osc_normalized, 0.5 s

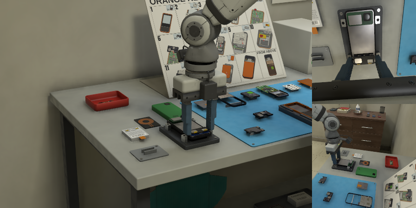R 443 6 41, 0 0 -100, -59 -81 0, 49. Camera 48 1010 490, 42 -84 -34, -90 -44 -1

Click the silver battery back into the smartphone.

[0.015, 0.002, 0.068, 0.000, 0.000, 0.000, -0.01]
